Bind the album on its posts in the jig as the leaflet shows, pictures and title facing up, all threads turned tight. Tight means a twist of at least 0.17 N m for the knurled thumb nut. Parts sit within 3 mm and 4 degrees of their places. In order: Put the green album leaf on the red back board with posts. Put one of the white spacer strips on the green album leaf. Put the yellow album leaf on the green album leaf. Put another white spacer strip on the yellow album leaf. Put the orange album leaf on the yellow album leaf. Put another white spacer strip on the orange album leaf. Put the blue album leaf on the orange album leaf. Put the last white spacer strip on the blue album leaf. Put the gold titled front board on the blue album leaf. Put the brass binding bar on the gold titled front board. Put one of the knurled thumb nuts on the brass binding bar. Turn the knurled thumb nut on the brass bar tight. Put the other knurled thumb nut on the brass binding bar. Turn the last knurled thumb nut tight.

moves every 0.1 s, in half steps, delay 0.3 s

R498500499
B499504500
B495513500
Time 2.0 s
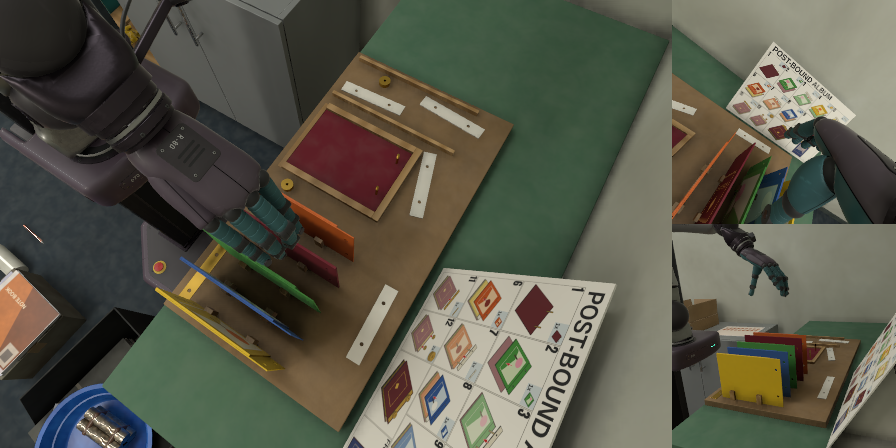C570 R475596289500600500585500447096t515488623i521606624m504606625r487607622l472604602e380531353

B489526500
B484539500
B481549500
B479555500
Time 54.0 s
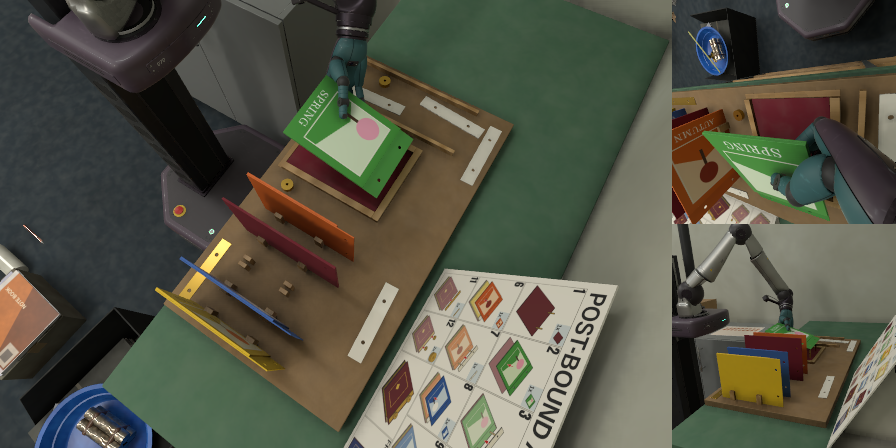C570 R500649356508514401469594511001t515535624i520551626m504551626r487550623l472549609e461543390

hold
Rt501512496m500498499
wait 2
R496506500497500496500
R496514500497502494500
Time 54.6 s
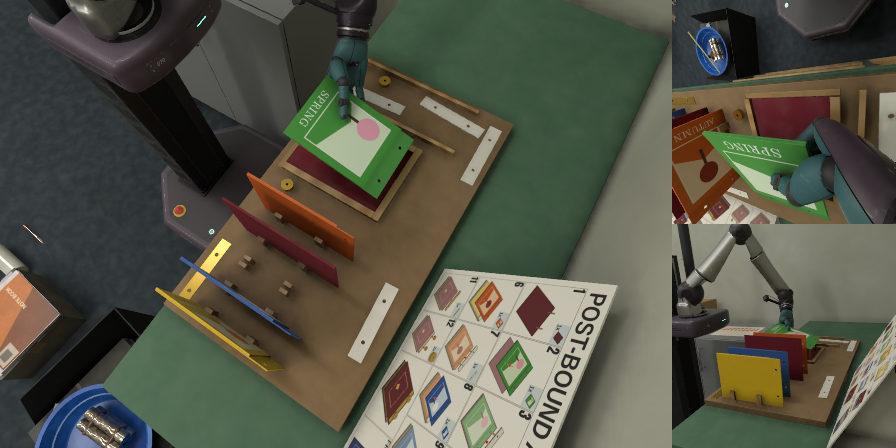C570 R500649356507514401469594511001t515535624i520551626m504551626r487550623l472549609e461543390

R494522499495502493500
R495522497495502493500
R495516497
hold
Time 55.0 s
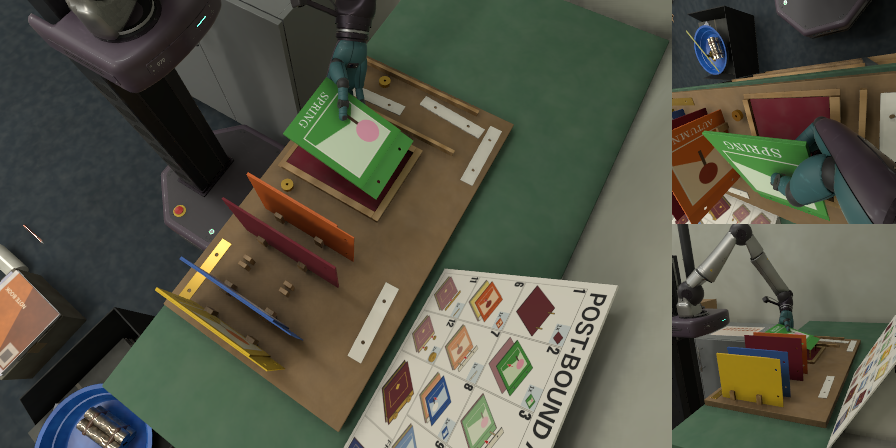C570 R500650356507512401471595510001t515535624i520551626m504551626r487550623l472549609e461544390

hold
R497500501501500498500
hold
Rt502512496r499500500
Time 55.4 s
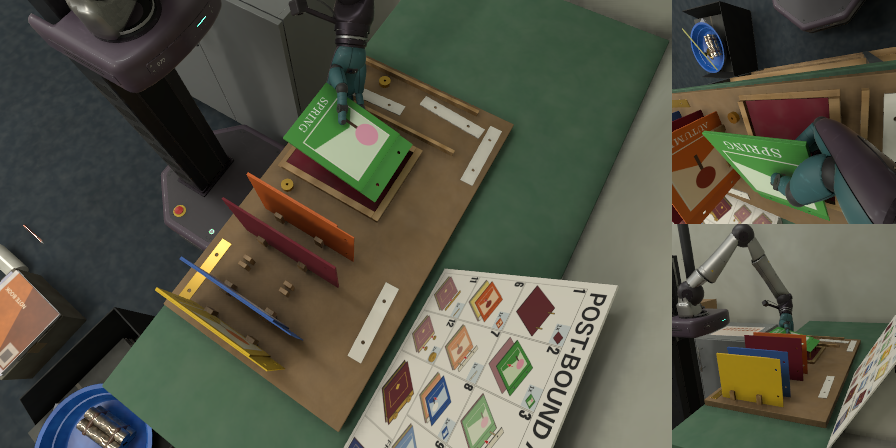C570 R499652355507510401473596508001t515535624i520551626m504551626r487550623l472549609e463546391

R498498499
R498500499
R500504500501502498500
R497508501
R497510501
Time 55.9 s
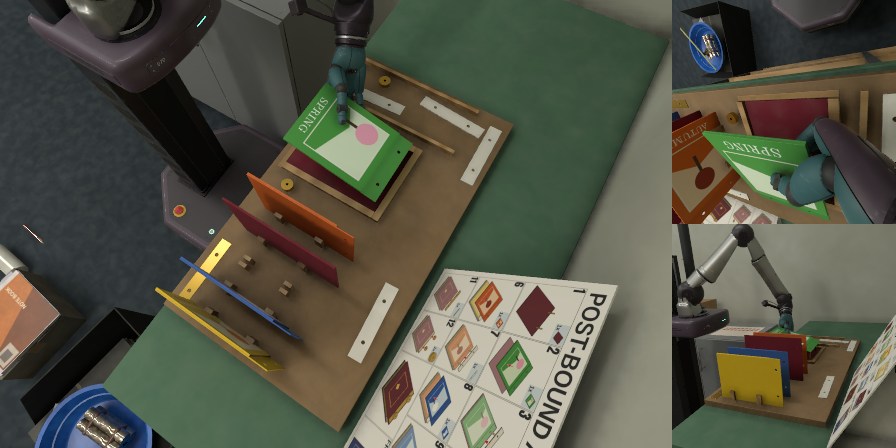C570 R499653356507511401474596509001t516535624i520551626m504551626r487550623l472549609e463546391

R497512501500500500500
R498510499502500505500
R501504498507500513500
R502498496510500515500t501512496i500491497m500499500r501495498
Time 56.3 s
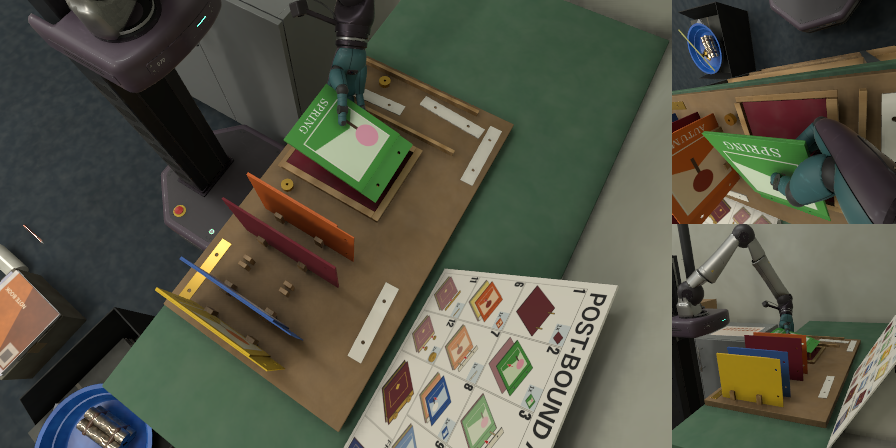C570 R499654356506511401474596509001t516535624i520551626m504551626r486550623l472549609e464546391

hold
hold
Ri499492497r501498499
hold
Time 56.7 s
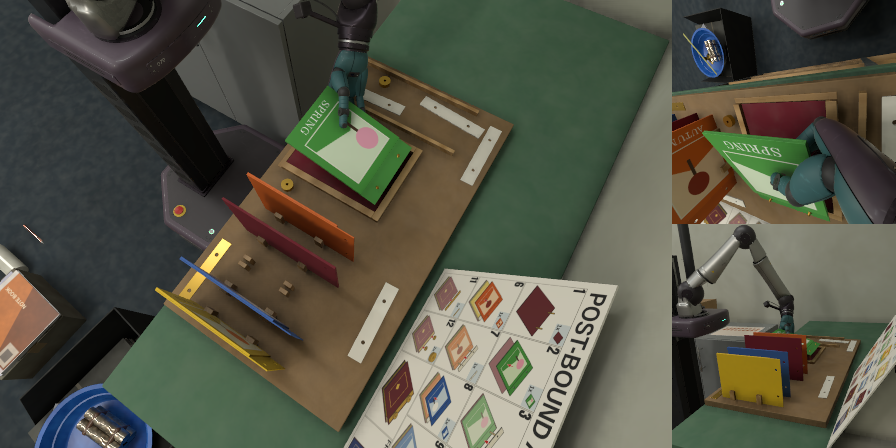C570 R500655356505514401469594512001t516535624i521551626m504551626r486550623l472549609e465548390

hold
Rt500506498i500496499r500499500
R496500500500498500500t501500500i501500500m500499500r499500500
Rt500498500i500503501m500502500r500502500l500502500
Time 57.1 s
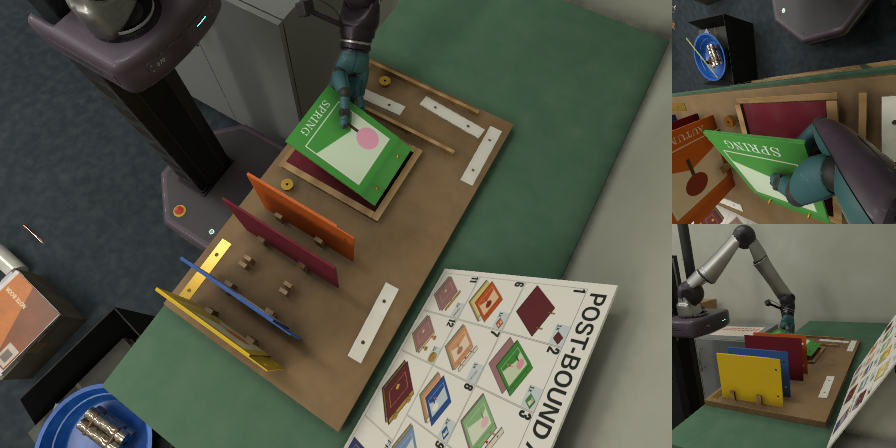C570 R500655355505516401467593514001t516535624i521550626m504551626r487549622l472549609e464547389

Rt500497500i500508502m500505500r500505500l500505500
R495498502503498499500t499493500i500514500m500512500r500511499l500511500
Rt499495500i500514499m500511500r501510500l500513500
Rt499500500i500511496r501508499l500508500
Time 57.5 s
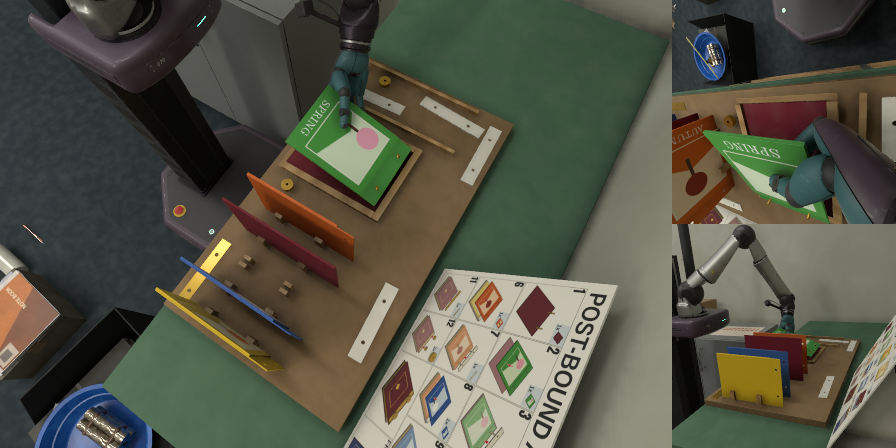C570 R500655355505516401467593514003t516533624i521551626m504551626r486549622l472549609e464547389

Rt500503500r501505500l500506500
Rt500503500i500502497
Ri500497500m500499499
Ri500495502
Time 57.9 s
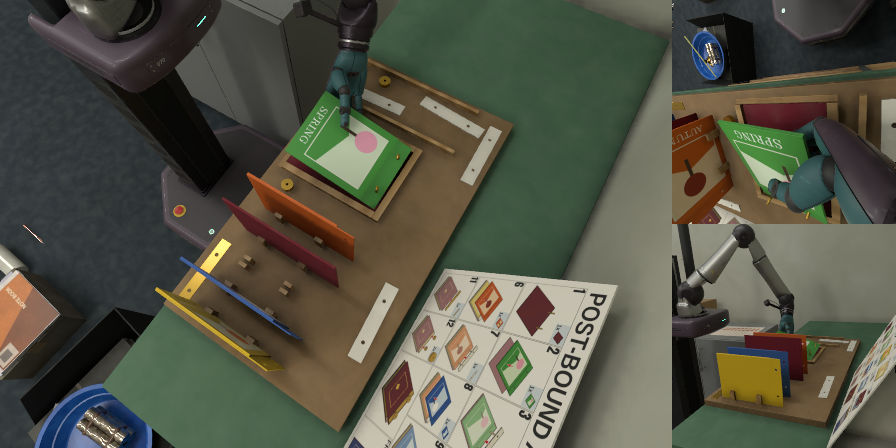C570 R499655356506517402467593514022t515528624i521567625m504563626r487560622l472562609e464547389

Ri500495502m500498499
Ri500495501m500499500
Ri500496500
Ri500497500
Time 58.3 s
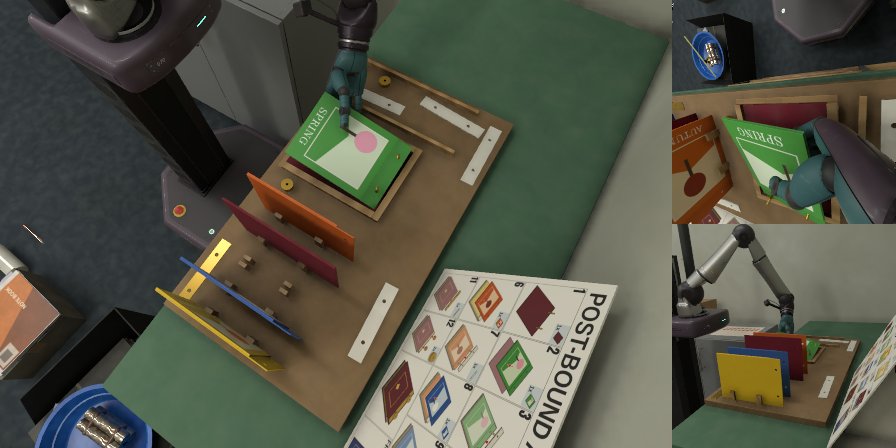C570 R499655356506517402467593514020t515531624i521567624m504563625r488563622l472565609e464547389

Ri500497500
hold
R492500502504494497500
R480500512511482492500i499499500
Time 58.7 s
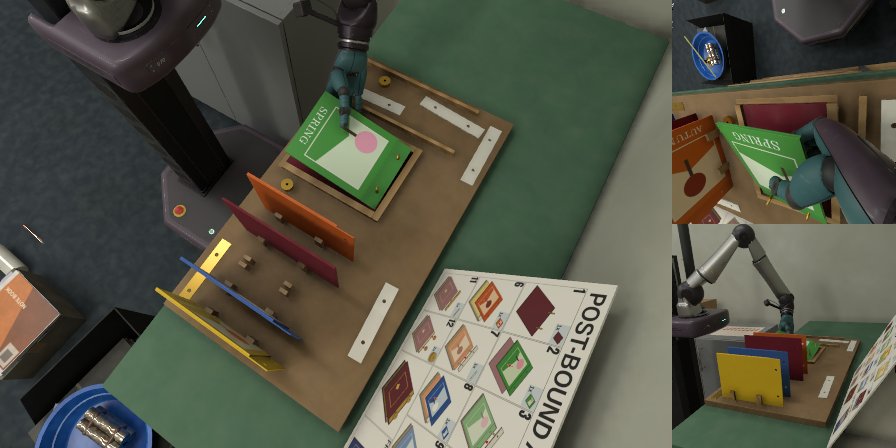C570 R499655356506517402467593514017t515531624i521563626m504562625r488563622l472565609e464547389

R469502520519472490500
R463504523525466491500i500500499
R460508524528464495500i500500499
R462510520530464498500
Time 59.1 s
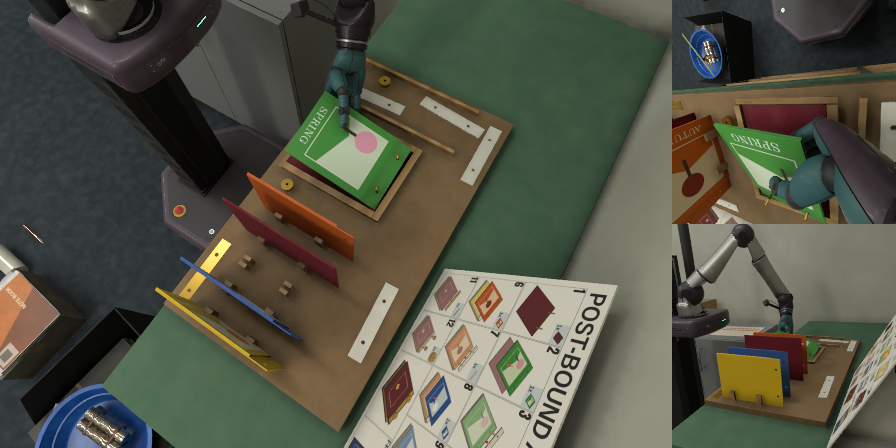C570 R499656356510519402468593515016t515531624i521561626m504562625r488563622l472565609e463545388

R464510521532464499500
R465508519535468503500
R463510519537470504500
R463510519539476507500i501500500
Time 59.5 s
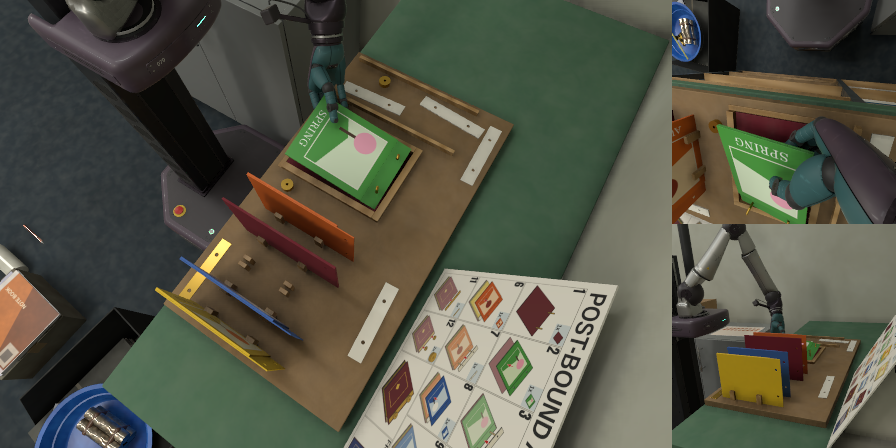C570 R494657361529532410468592522017t515531624i521562625m504562625r488563622l472565609e454537387

R464510517540480506500
R464508517539486503500
R462504516533492497500
R460498519523496494500
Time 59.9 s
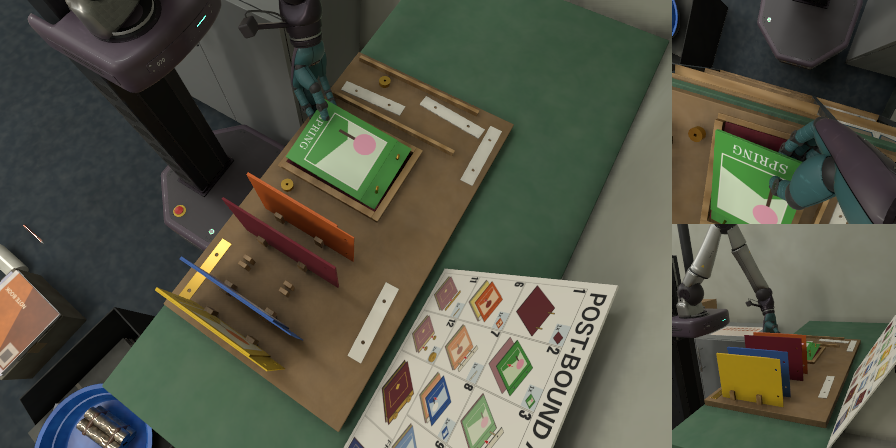C570 R489660364543550425461586534017t515531624i521563625m504562625r488563622l472565609e445531382

R462486520514498494500
R468466517
R478456511
R486466504
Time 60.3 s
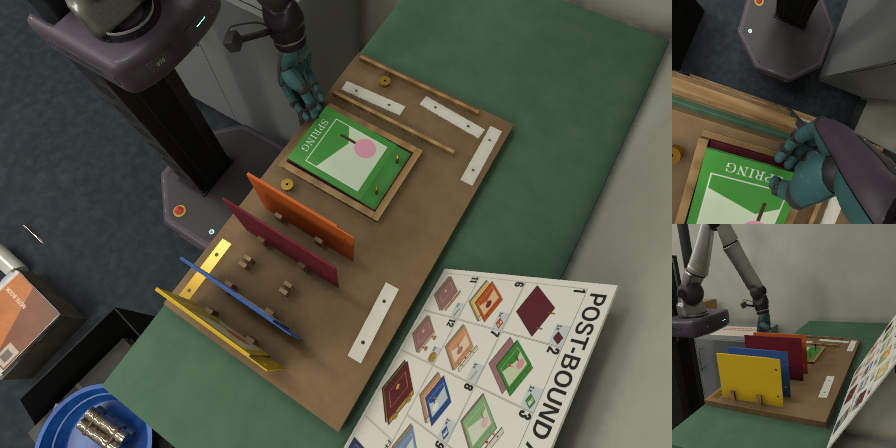C570 R483661368547563438459578548017t515531624i522563625m504562625r488564622l472565609e436528376

hold
hold
hold
hold
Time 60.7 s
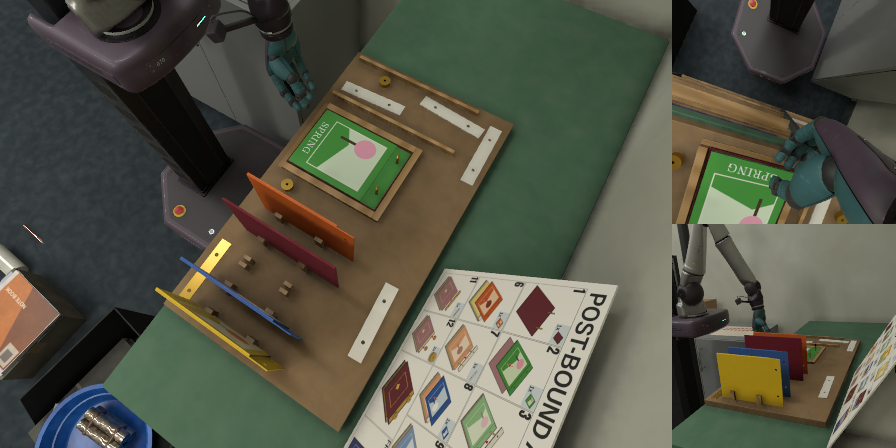C570 R479656370549564441460577550017t515531624i522563625m504562625r488563622l472565609e428524378

Rt500499500i500502500
Rt500491502i499511503m500495496r500496498l501499500
Rt499477503i497527503m501482478r501483486l503489495
Rt500466500i496535499m502482462r502475464l507475479
R497498501t500468496i495529495m502491461r502483454l506476464
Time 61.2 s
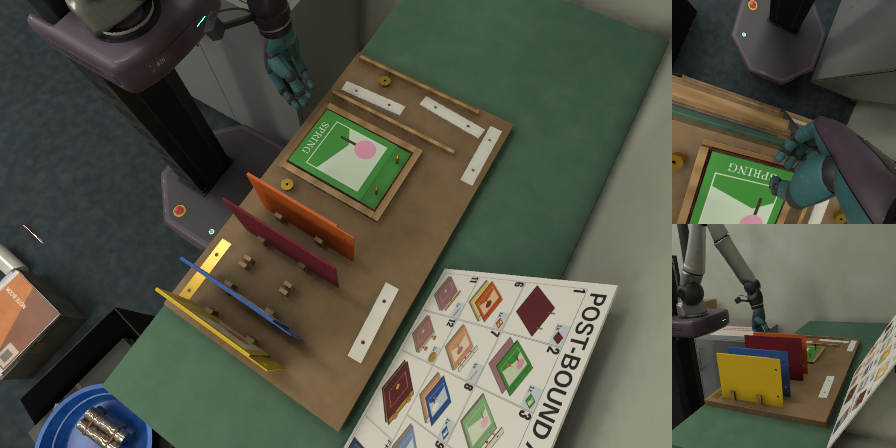C570 R479655370548564441459577550018t515530624i522564625m504562625r488563622l472565609e427524378

Rt500479496m501498476r501496466l502488460
Rm500499490r500503484l500497476
Rm500500494r500500495l500500491
Rr500500498l501500498
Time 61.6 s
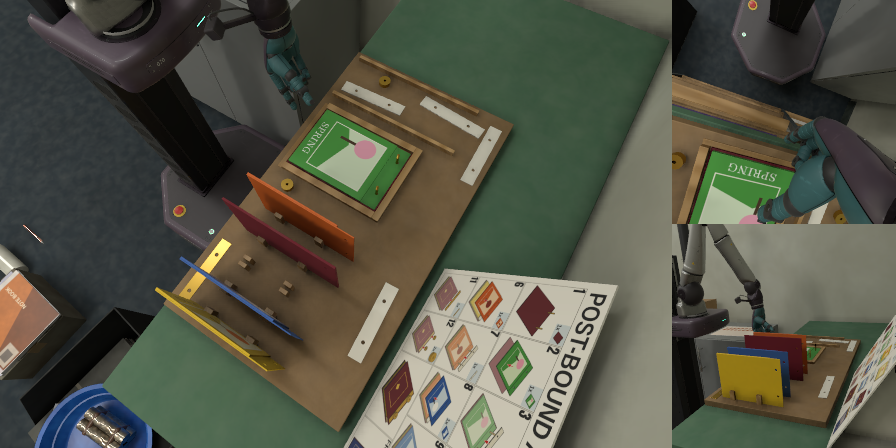C570 R479655370548564441460577550064t515494625i517601625m506544582r490538578l479538579e427524378

Rr500500498l501500498
R501488498504506497500t500510502i499489501r500501497l500501497
R506464494510522494500t500512502i499488501r500500498
R514444483514536491500t501513500i500488498
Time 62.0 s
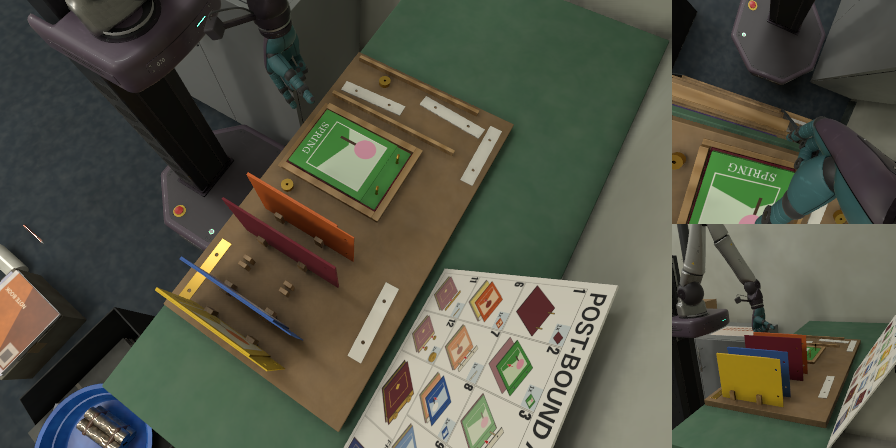C570 R479655370548564441459577550071t515488623i516603624m506544574r490540569l479538562e427524378

R525440461517544489500t500510496i500490490
R541450436520548488500t500509491i501488483
R557466410523550487500t500512483i501490485
R571482389523552487500t501510486i502490492
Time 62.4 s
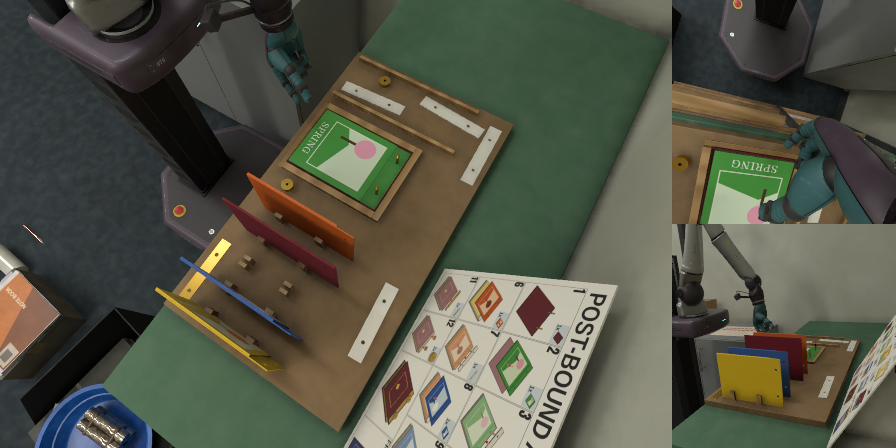C570 R480650369543566438469575558050t515502624i515589624m506544574r490540566l479539560e422522378

R581494375523554487500t501511491i501497498
R585502367523554487500t501508497i501495500
R589506364521554486500t500501499i500497499r500500499l500500499
R589508364521554486500t500499500i500497500r500500499
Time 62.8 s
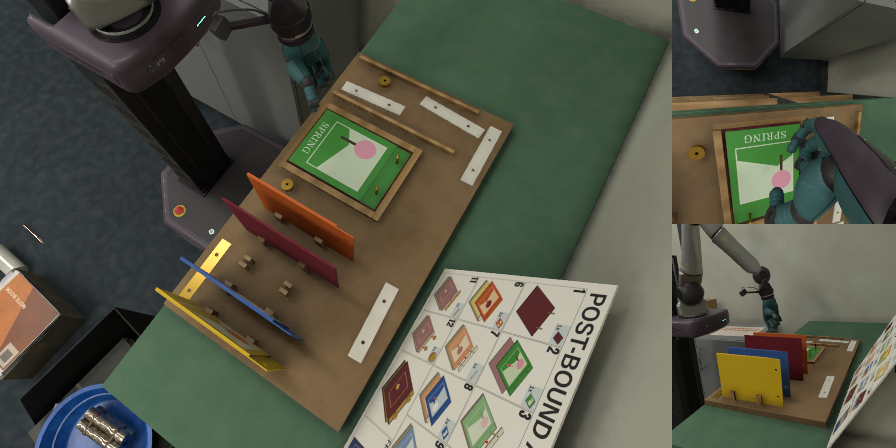C570 R490645354529571436493568573028t516516608i517574608m506544574r490540566l479539560e419524371

R589508364521554486500t500502500r500501500
R587508363522556485500r500500501
R586508362524558486500t500501499i500498499r499500500
R582508360525562484500t500501500i500500501r500499500l501500501
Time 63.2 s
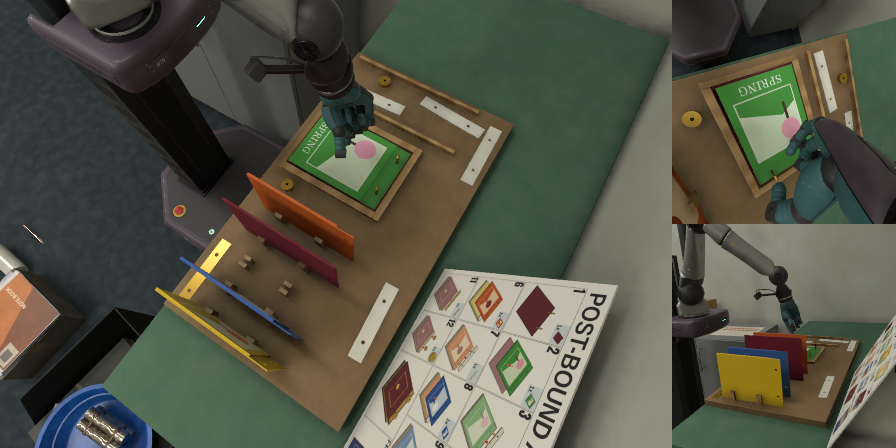C570 R504646332515578439521558579023t517520607i517571607m506544574r490540566l478539559e425533356

R577510357527570483500i500501500r501500500
R566512356531578480500i500501500r501500500
R546514356537590477500
R520514365541598474500r499500500
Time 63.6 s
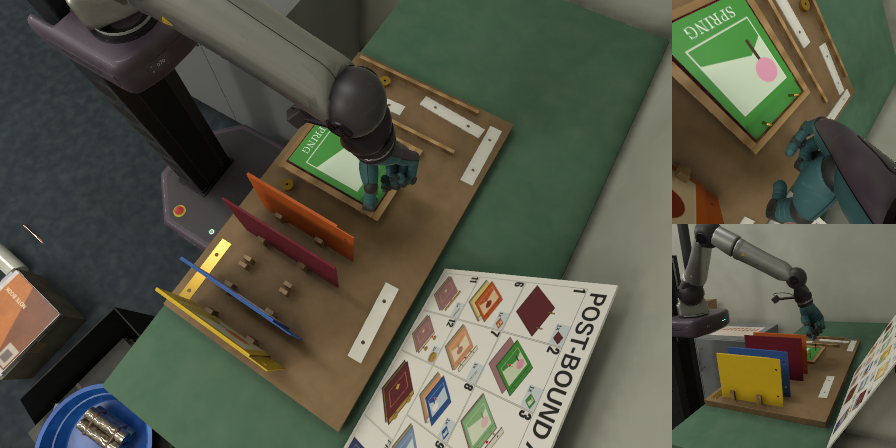C570 R518648310502585448551544574020t517522606i517570608m506544574r490540566l479539560e432547344

R489516381542606473500
R466518398542608473500
R451520410544610474500
R450526416543604475500
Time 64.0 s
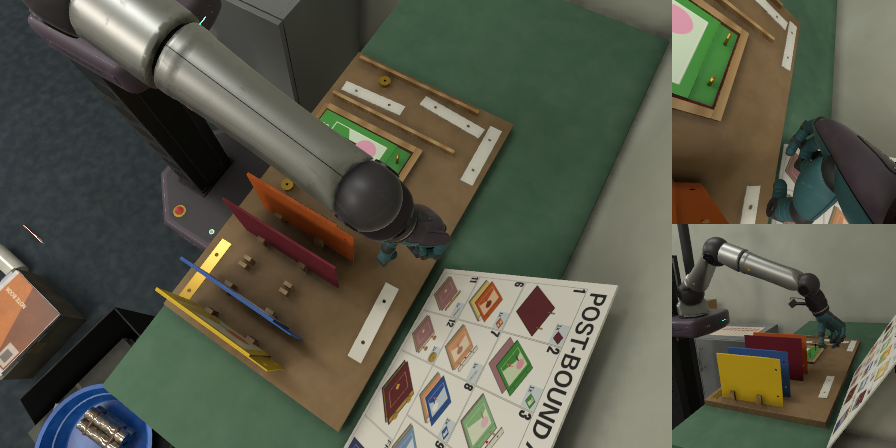C570 R525651288491595470586523545019t516523607i517571607m506544574r490540566l479539560e438563334

R458540425540596476500
R470556441534584480500
R480568462527570483500
R486564483520552488500
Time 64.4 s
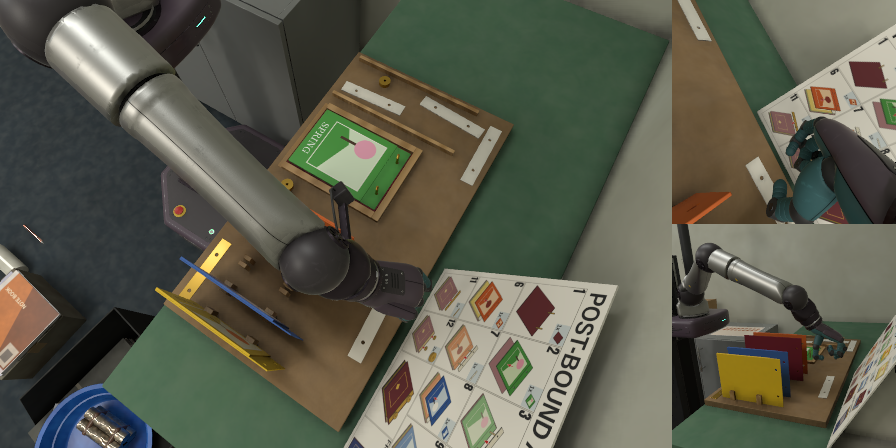C570 R518655274495600499599504490019t517523607i517571607m506544574r490540566l479539560e432568329

R491542495511532492500
hold
hold
hold
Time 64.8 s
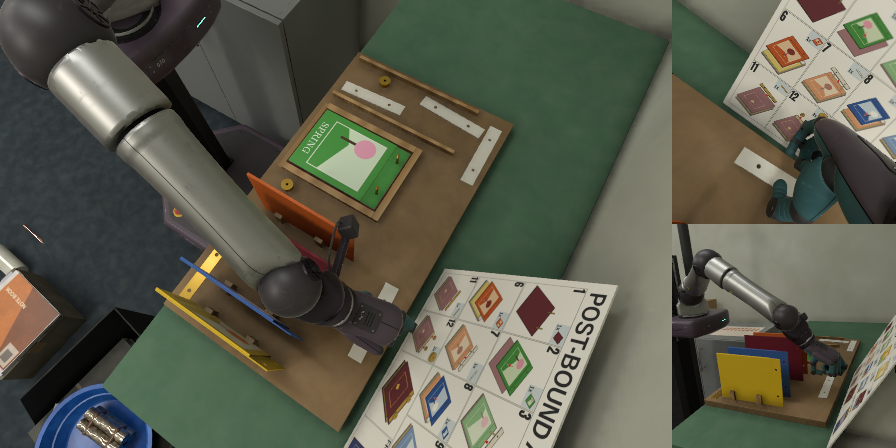C570 R515665268507599514589500454019t517523607i517571607m506544574r490540566l479539560e430573326

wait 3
R500498504
R502498505
hold
hold
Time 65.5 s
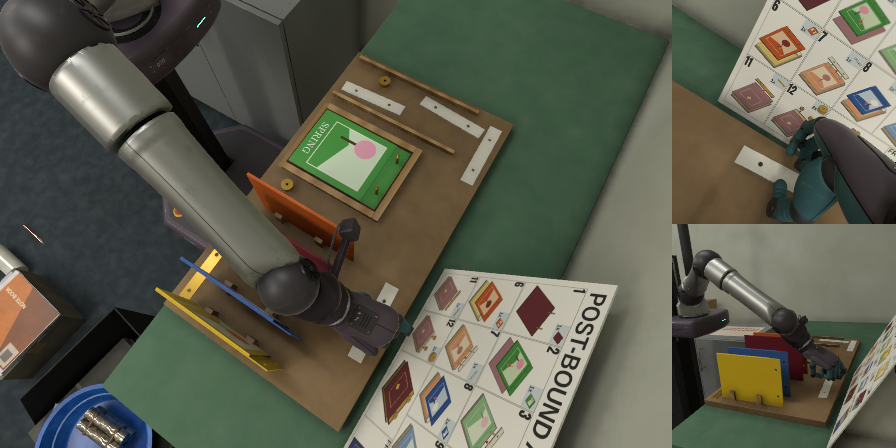C570 R515667268509599515587500450019t517523607i517571607m506544574r490540566l479539560e429573325

hold
R500510504500498500500
R500520509
R500528509
R499526506
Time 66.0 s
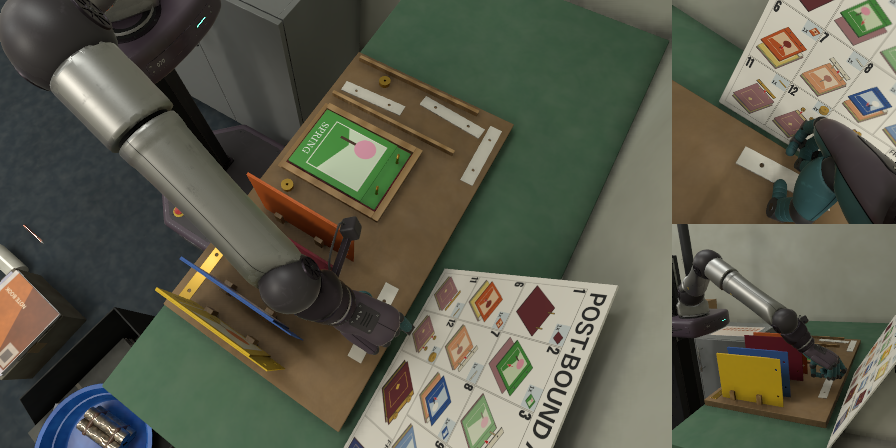C570 R515667268509599515587500450019t517523607i517571607m506544574r490540566l479539560e430573325

R499518502
R499510502
hold
hold
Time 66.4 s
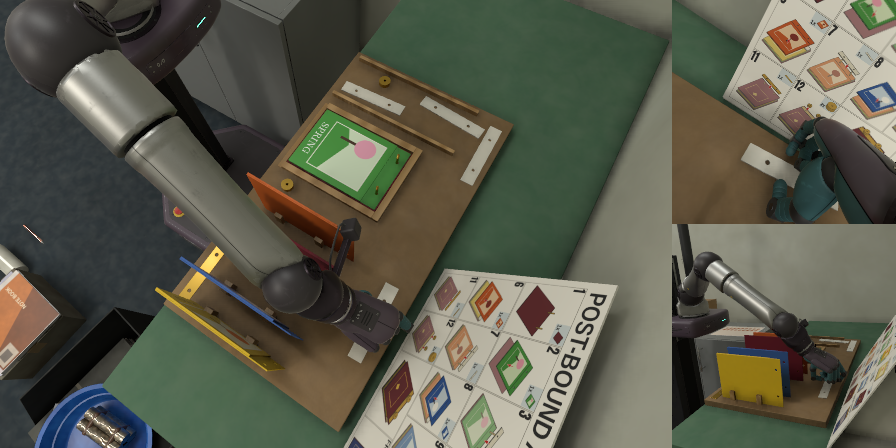C570 R515671269508599515587500451019t517523607i517571607m506544574r490540566l479539560e430575325

hold
Rt501505500i501495501
hold
Ri501495500
Rt500502500i500494500
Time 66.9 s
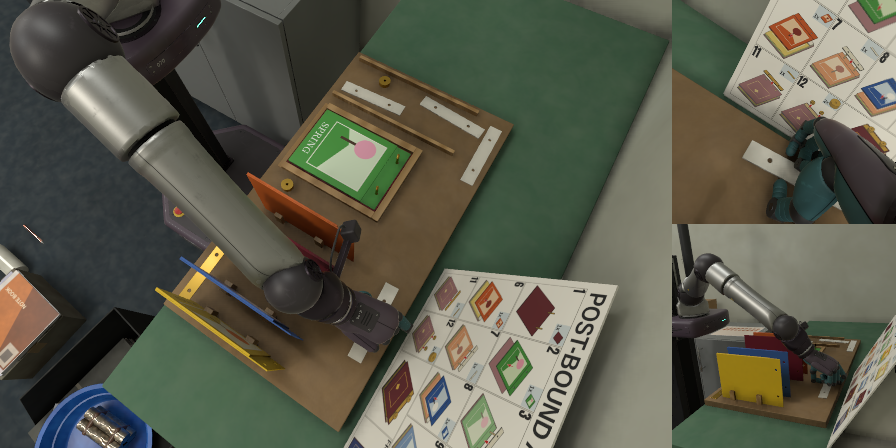C570 R515672269509599515587500451019t517523607i517571607m506544574r490540566l479539560e430576324

Ri500495500
Rt500498499i500499499
Rt500501498i500498498m500500499r500501498l500500498
Rt500503498i500497498m500500497r500500497l500500497
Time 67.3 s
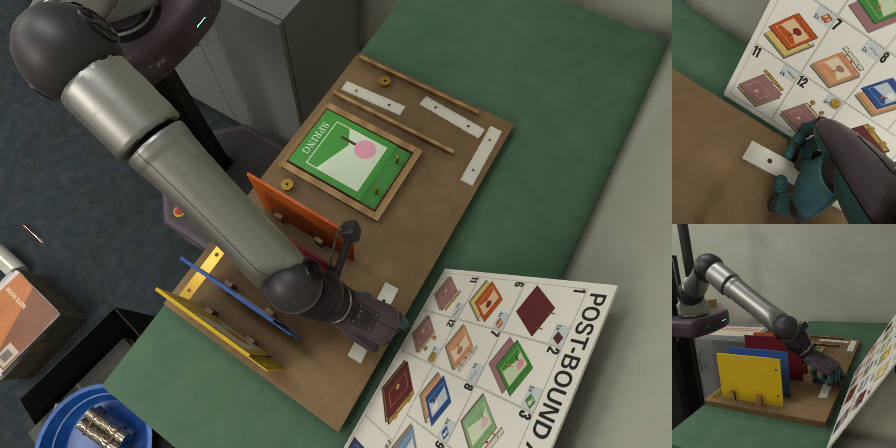C570 R515672269509599515587500451012t517527607i518564609m506544574r490540566l479539560e430576324

Rt500504499r500500497l501500497
Ri501495498m500500497r500500497l501500497
Rm500500497r500500497
Rm500500497r500500497l500500498
Rm500500497r500500497l500501498
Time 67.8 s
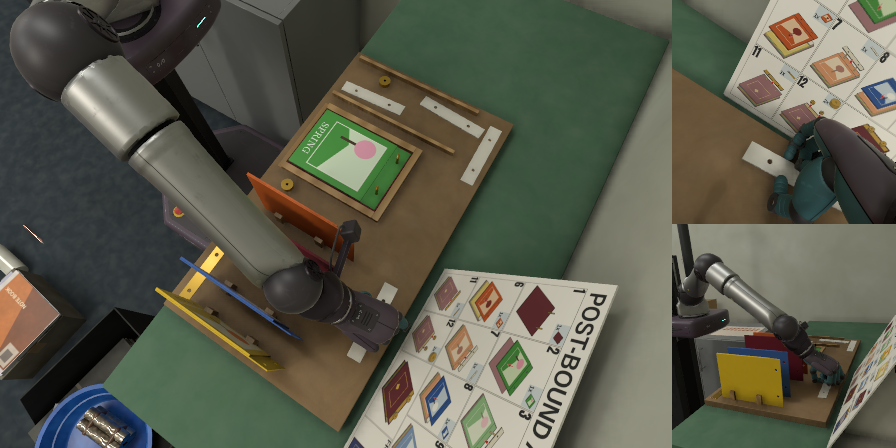C570 R515672269508599515587500451012t517528606i518564608m506544571r490540563l479539557e430576324

hold
R499496502m500500497r500501498l500501498
R499488502
R499476502
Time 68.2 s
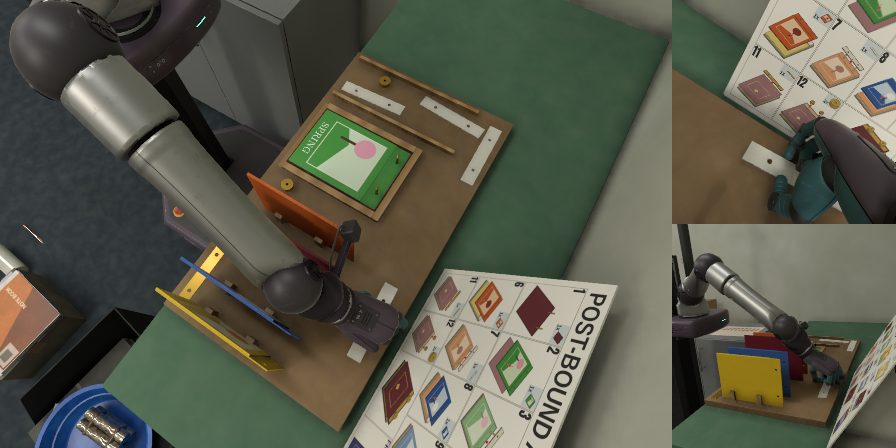C570 R515672269508599515587500451011t517528607i518564608m506544567r490540559l479540554e430576324

R504454500m500501499r500502499l500501499
R513438505
R532436522500502500500
R551446544
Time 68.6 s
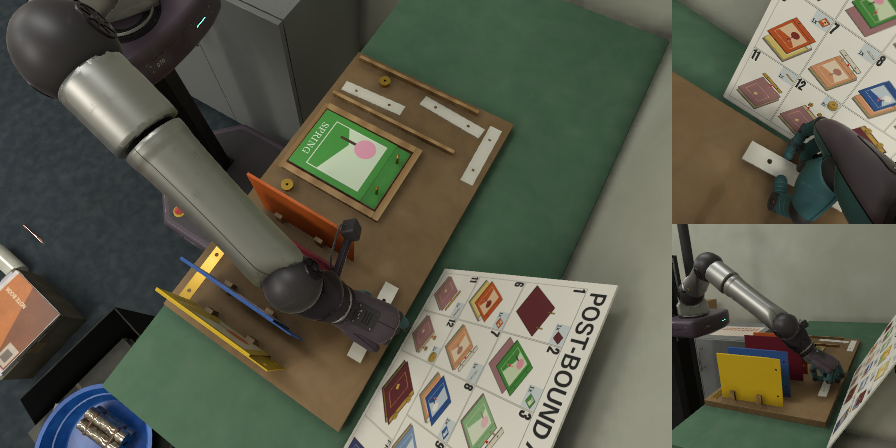C570 R515670269508599515587500451011t517528607i518564608m506544565r490541558l478540553e430575325

R573466571500502500500
R583482590500504500500
R571494613
R549498629
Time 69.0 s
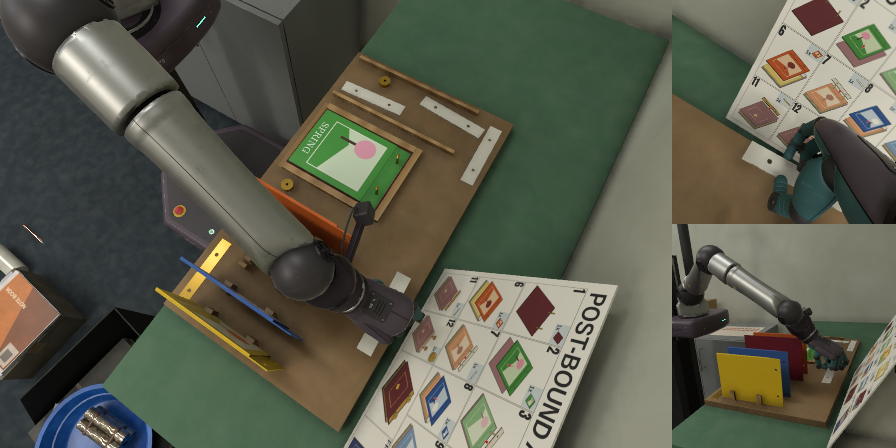C570 R521661273509598515587500450012t517528607i518564608m506545564r490542557l478541552e432569328

R516500638498502499500
R490500645500502500500
R471502646500504500500
R461500645
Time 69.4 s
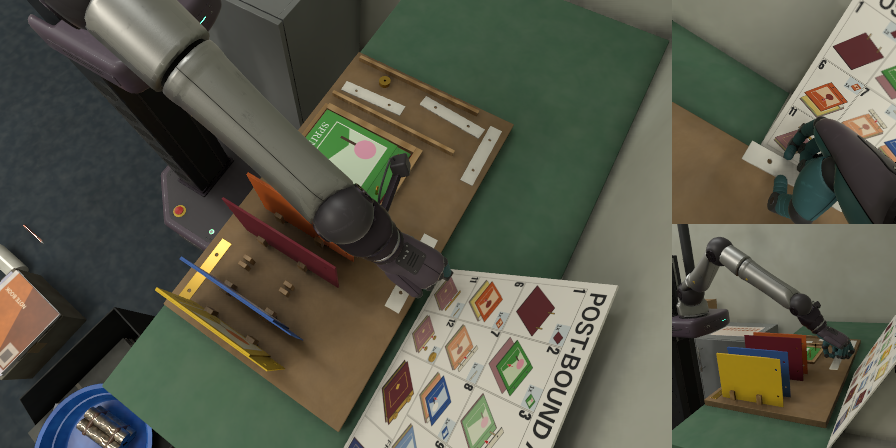C570 R532660291509598515586500449012t517528607i518564608m506545564r490542557l478541552e440563336

R460502646
R462502643500502500500
R471502630
R481500610
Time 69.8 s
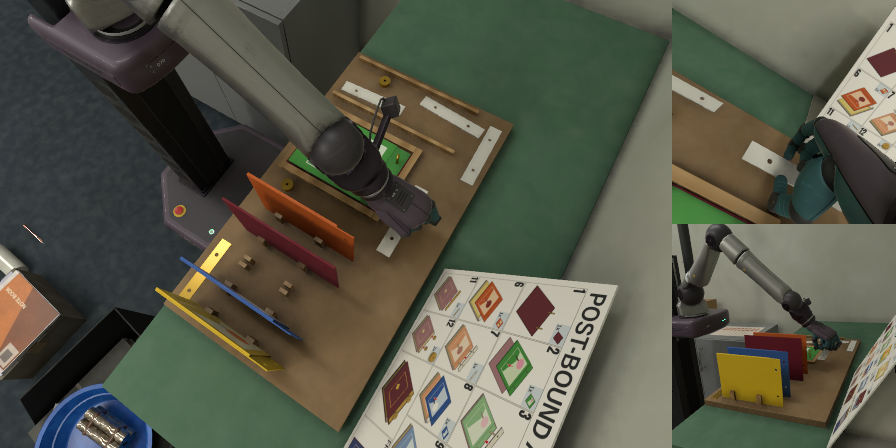C570 R529660315510598514585499447012t517528607i518564608m506545564r490542557l478541552e441550346

R490500574
hold
hold
hold
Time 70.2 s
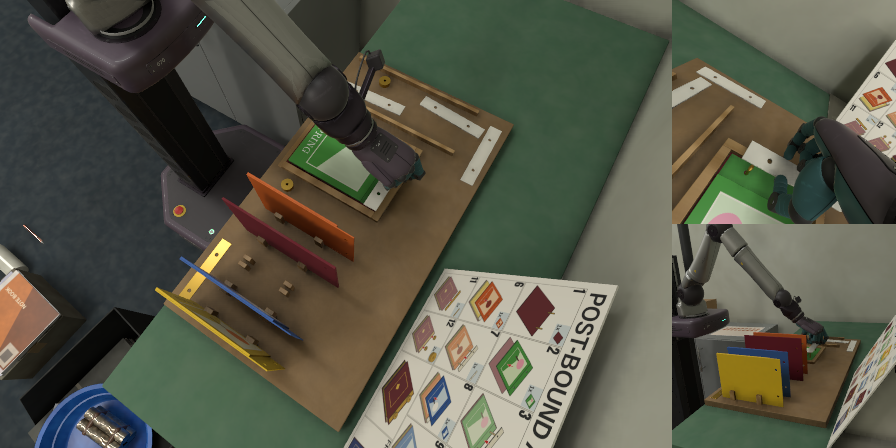C570 R525660335510599514585499447012t517528607i518564608m506545564r490542557l478541552e442542357

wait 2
R499498502
R499500502
R499504502499500502500
R500510500496502503500
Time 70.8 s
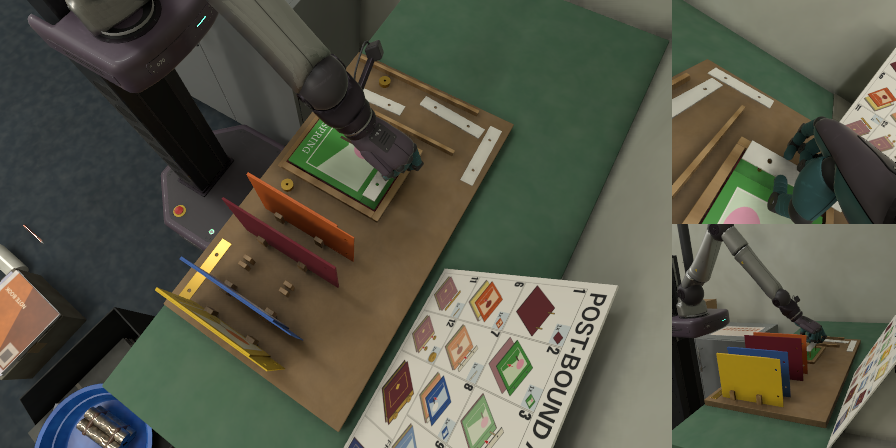C570 R524661338510599514585500447012t517528607i518564608m506545564r490542557l478541552e443540360

R500516500
R498522499
R497528501500500500500
R497534501
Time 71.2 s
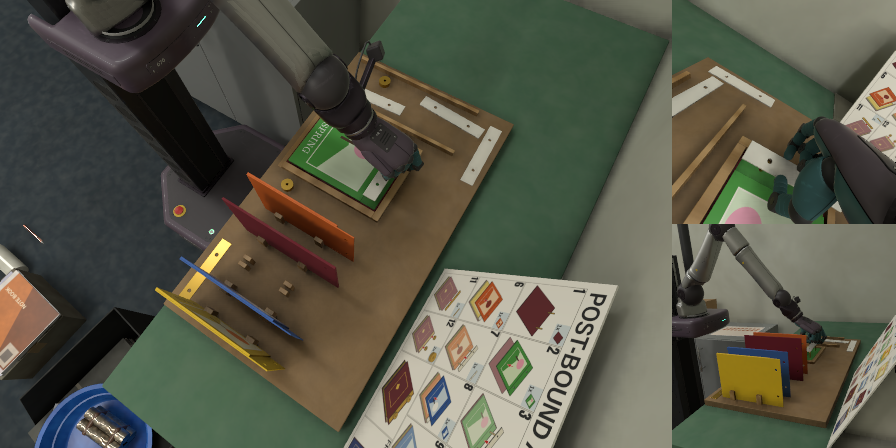C570 R524662338509599513584500446012t517528607i518564608m506545564r490542557l478541552e444541360

R498536499
R498530499
hold
hold
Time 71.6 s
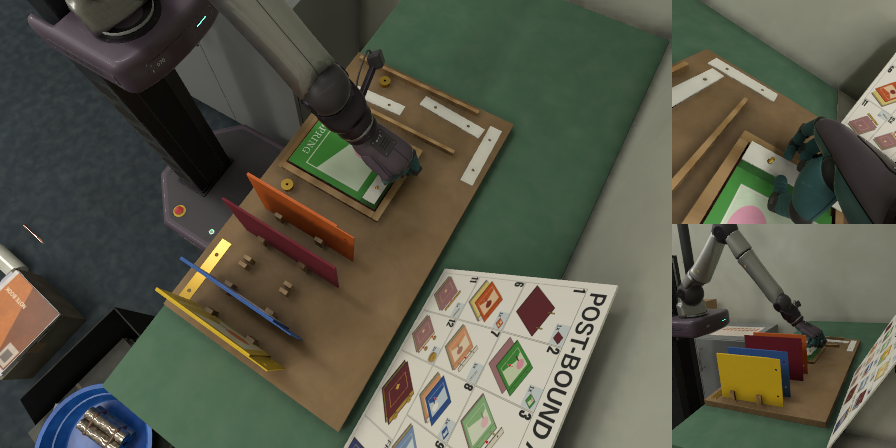C570 R524667338508599513584500446012t517528607i518564608m506545564r490542557l478541552e446543359

hold
R497500501
hold
hold
hold
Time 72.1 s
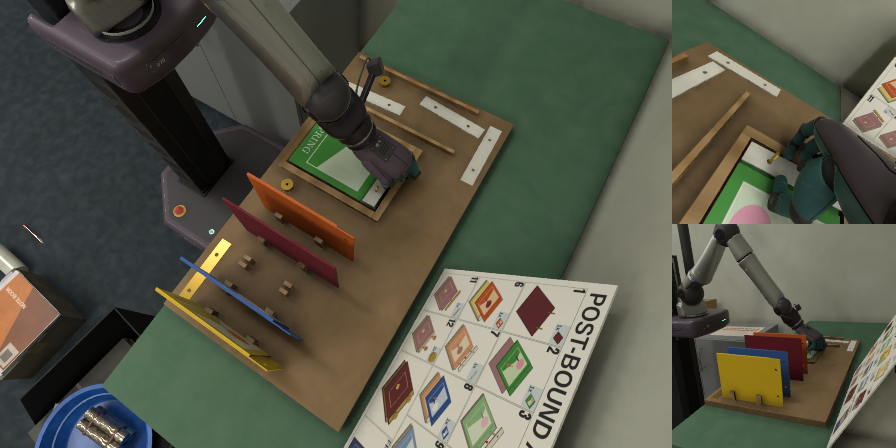C570 R524670338508599513584500446012t518528607i518564608m506545564r490542557l478541552e448546357

hold
R496500498
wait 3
Ri500496499
R497498501t500501500i500499500
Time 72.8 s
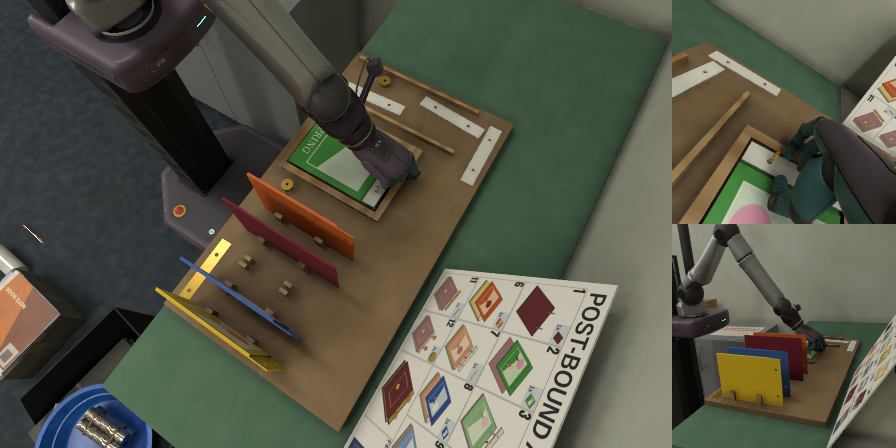C570 R524670338508599513584500446012t518528607i518564608m506545564r490542557l478541552e448546357

Rt500499500i500501500
Rt500496500i500503500
Rt500494501i500506500
Rt499496500i499508500m500499504r500499504l500500502
Ri499507499m500499507l500499503
Ri499503500m500499507
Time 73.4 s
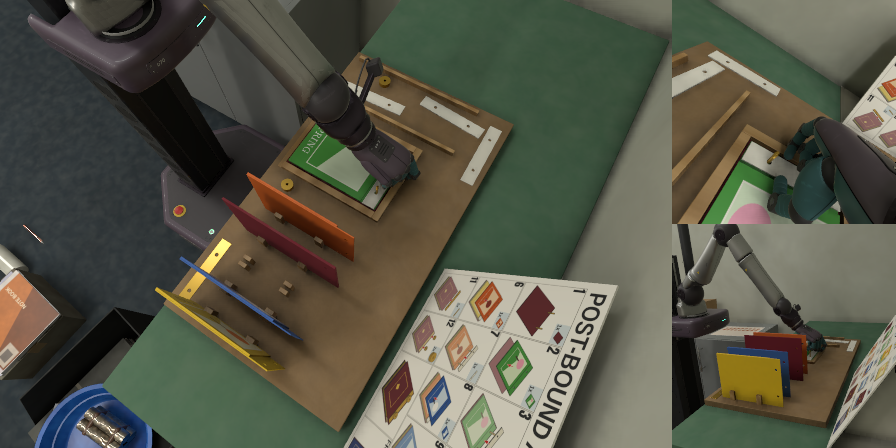C570 R524670338508599513584500446014t517526607i518565608m506545564r490542557l478541552e447546357

R498494499t500500499i499500500m500500505r500500502l501497504
R498480499i500498500m500500503r500500502l501498503
R498462499m500500502l501499503
R497438501r500500502
